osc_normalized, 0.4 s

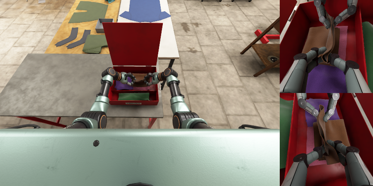R 585 -47 931, 27 64 -72, 96 -11 27, 0, tips 0 -5 143, 12 7 145, -12 7 145. L 586 49 931, 27 -63 -73, -96 -10 -27, 0, tips 0 5 143, 12 -7 145, -12 -8 145. Base. Head 0 63. Camera 117 0 1637, 45 0 -89, 0 -100 0

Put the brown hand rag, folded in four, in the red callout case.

[-0.016, 0.000, -0.011, -0.012, 0.020, 0.009, 1.00, 0.000, 0.000, 0.000, 0.000, 0.000, 0.000, 0.000, 0.000, 0.000, -0.023, -0.001, -0.008, 0.001, 0.005, -0.011, 1.00, 0.000, 0.000, 0.000, 0.000, 0.000, 0.000, 0.000, 0.000, 0.000, 0.000, 0.000, 0.000, 0.000, 0.000]
